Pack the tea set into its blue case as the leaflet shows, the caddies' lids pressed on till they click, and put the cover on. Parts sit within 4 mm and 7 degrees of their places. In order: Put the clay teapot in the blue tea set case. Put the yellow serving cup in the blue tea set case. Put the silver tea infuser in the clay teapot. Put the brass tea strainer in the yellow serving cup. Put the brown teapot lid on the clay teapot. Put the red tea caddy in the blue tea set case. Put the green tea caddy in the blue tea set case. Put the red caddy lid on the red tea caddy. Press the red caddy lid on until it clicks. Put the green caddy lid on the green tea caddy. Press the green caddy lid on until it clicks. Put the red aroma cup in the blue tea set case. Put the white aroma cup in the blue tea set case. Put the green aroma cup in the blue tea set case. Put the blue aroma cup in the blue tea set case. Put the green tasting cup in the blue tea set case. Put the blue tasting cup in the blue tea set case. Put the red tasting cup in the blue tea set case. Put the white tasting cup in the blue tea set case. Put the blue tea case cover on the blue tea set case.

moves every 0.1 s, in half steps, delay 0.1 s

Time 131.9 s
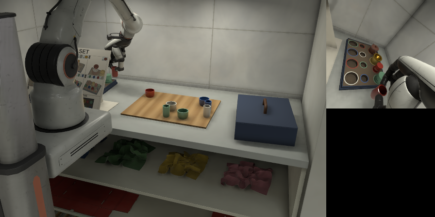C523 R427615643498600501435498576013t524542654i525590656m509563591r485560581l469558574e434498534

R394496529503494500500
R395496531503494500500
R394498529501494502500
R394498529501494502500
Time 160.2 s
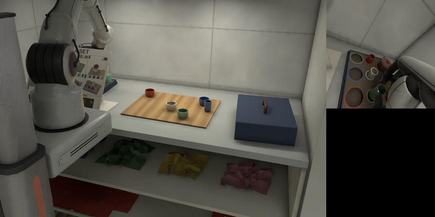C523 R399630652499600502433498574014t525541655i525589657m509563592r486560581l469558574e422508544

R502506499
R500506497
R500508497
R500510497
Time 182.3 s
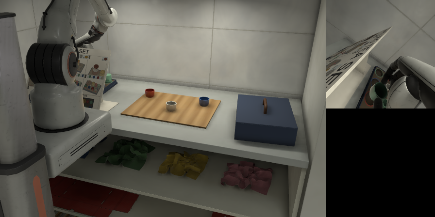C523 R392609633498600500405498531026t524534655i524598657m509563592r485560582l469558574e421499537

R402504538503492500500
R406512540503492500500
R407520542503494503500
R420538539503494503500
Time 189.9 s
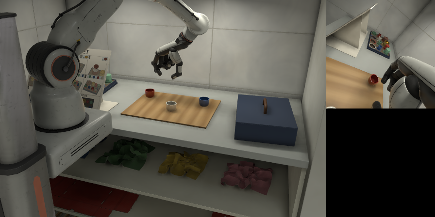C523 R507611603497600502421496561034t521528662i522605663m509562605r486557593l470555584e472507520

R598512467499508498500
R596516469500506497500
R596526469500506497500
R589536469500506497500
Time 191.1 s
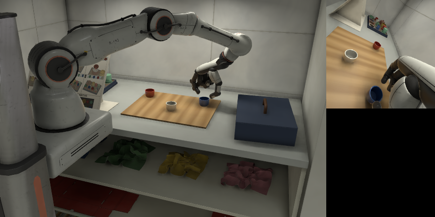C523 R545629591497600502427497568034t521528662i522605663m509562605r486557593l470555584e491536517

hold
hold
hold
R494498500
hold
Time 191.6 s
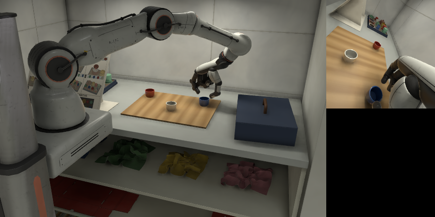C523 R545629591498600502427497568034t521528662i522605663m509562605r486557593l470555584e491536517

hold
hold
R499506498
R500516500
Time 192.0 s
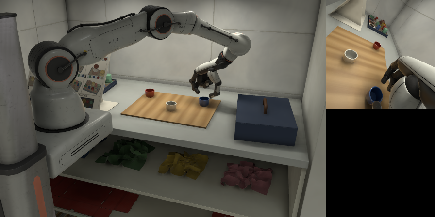C523 R545630591498600502427497568034t521528662i522605663m509562605r486557593l470555584e491536517

R500524500
R500524500t501502496i501497495
R499520498t502505493i502495493
R499514498i501496495
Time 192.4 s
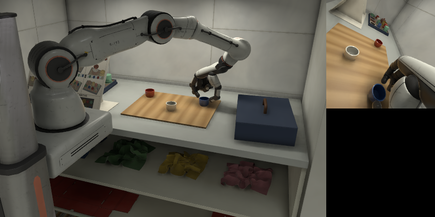C523 R545635591498600501427497568028t523532656i523601657m509562605r486557593l470555584e492540518

Rt501503497i501496498
R497500500t500502499i500495499
Rt499499503i500498499
Rt499502503i500497499m500500496r500500496l501501497
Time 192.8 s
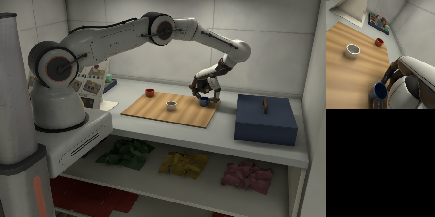C523 R545636591498600502427497568027t523531657i524598656m509562605r486557593l470555584e492540518

R499494498l501501496
R499482498t501504498i500497499m500500495r500500496
R494466500m500500495r500500496l501501496
R475454505500496500500t501504497r500500496
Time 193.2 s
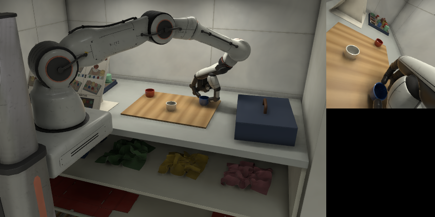C523 R545633591498600502427497568026t523533657i524598656m509562599r486557588l470556579e491538517

R451452513500494500500m500500496r500501496l500501497
R427462522500492500500m500500496r500501496l500501497
R408474528500490500500m500500496
R398486528498488501500m500501497r499501497l500501498
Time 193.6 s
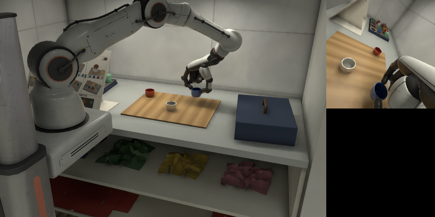C523 R531625596498600502423497564026t523533656i524598656m509562594r486558583l470558575e484523519

R395490531498486501500
R398494531501486502500m500501499r499502499
R395496531501484502500
R397498529500484503500
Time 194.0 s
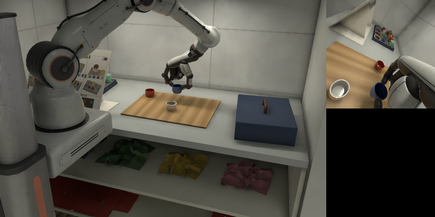C523 R508624603498600502417498555026t523533656i524598656m509563592r485560582l469558574e474513523

R397498529498482501500
R397498529500482503500
R396496532501482502500
R400498530501482502500
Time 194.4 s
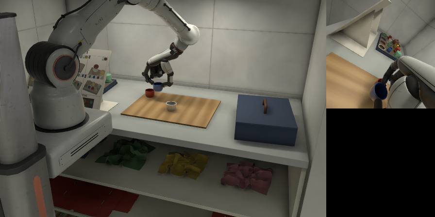C523 R486624610498600501410498543026t523533656i524598656m509563592r485560582l469558574e464509528

R397498529501482502500
R399498530501482502500
R397498529500480503500
R398498531498480501500
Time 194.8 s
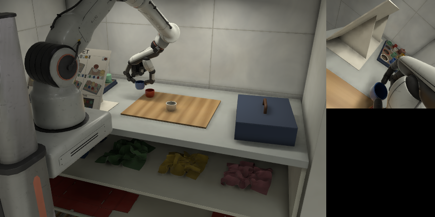C523 R463624617498600501405498530026t523533656i524598656m509563592r485560582l469558574e455507534

R399498530500480500500
R401498528501482502500
R400498527501482502500
R397498529501482502500
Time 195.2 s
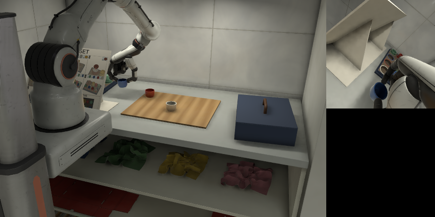C523 R441624624498600500401498515026t523533656i524598656m509563592r485560582l469558574e445509539

R395496531501482502500
R399498530501482502500
R398498528501484502500
R401498528501484502500
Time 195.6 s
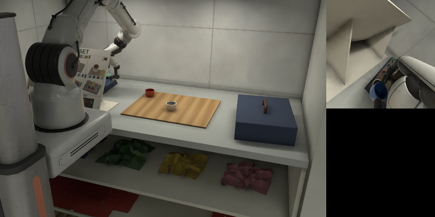C523 R416624631498600499400498500026t523533656i524598656m509563592r485560582l469558574e434513545

R401496528503484503500
R401498528503486503500
R401498528501488502500
R403502527501488502500
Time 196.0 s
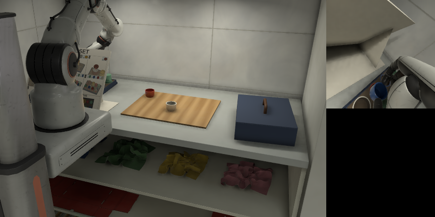C523 R396624638498600499401498490026t523533656i524598656m509563592r485560582l469558574e424522551

R405506527501490502500
R418514524501492502500
R439520517503494503500
R464524510503496503500
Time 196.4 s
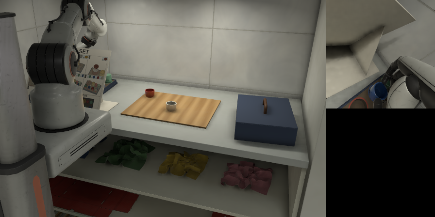C523 R377628643498600499402497483026t523533656i524598656m509563592r485560582l469558574e415534555

R484524503
R498514501
hold
hold
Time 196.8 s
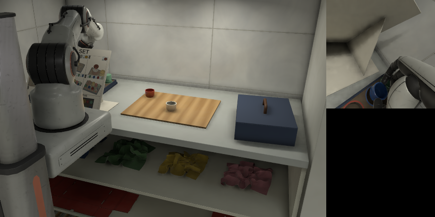C523 R376631644497600499402497482026t523533656i524598656m509563592r485560582l469558574e414538556

R502498496
hold
hold
hold
hold
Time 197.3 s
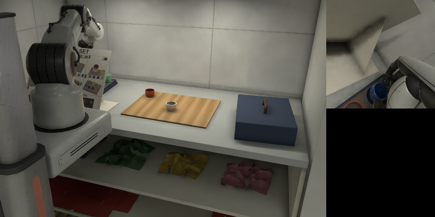C523 R376631644497600499402497483026t523533656i524598656m509563592r485560582l469558574e414538556

R503496497
R505496496
hold
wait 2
R500502497
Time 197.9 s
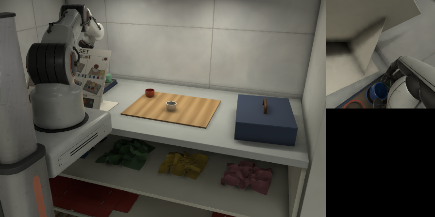C523 R376631644497600499402497483026t523533656i524598656m509563592r485560582l469558574e415537556

R500508497
R500512497
R500514497
R500514497
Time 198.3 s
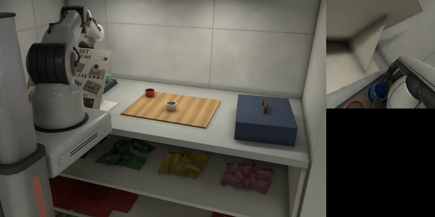C523 R376635644497600499402497483026t523533656i524598656m509563592r485560582l469558574e415539557

R500512497
R500506497
R500504497t501502499i500498500
Rt500501500i500499500
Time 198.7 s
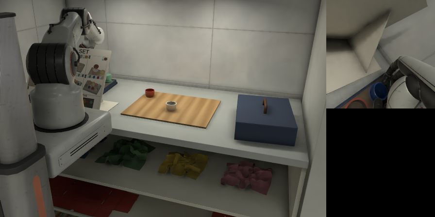C523 R376637644497600499402497483027t523533656i524598657m509563592r485560582l469558574e415541557

Rt500499500i500501500
Rt499499500
Rt500498500i500502500
Rt499497501i499502501
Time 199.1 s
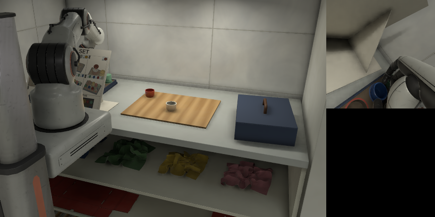C523 R376637644497600499402497483029t523531656i523600657m509563592r485560582l469558574e415541557

Rt499496503i499503503
Rt498498502
hold
Rt500500501
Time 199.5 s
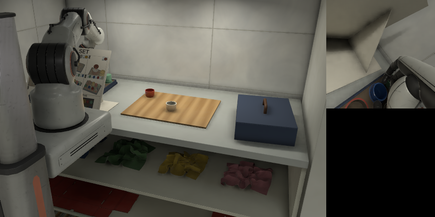C523 R376637644497600499402497483033t521528658i523603659m509563592r485560582l469558574e415541557

hold
Rr501500500l499500500
hold
R500494497
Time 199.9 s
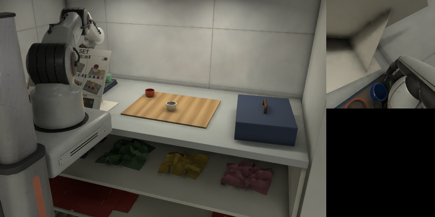C523 R376637644497600499402497483033t522528659i523603659m509563592r486560582l468558574e415541557

R503480497r499500500l501500500
R507466496t498499502i499502504m500499503r499499502l501500502
R529460491500502500500t499499502m500499508r500497504l501498505
R555466482500504500500t500500502m500500509r500496505l500500505
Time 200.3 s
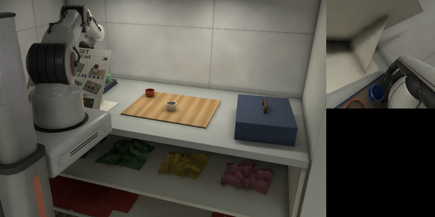C523 R379631643497600500401497483035t521528661i522605663m509562596r486559584l469558576e416535556

R580476480500506500500m500500508r500497505l501498507
R594486475500508500500m500500505r500500503l502498504
R602494475497510500500m500500503r500500503l501498504
R602494475497512500500m500500502r500500503
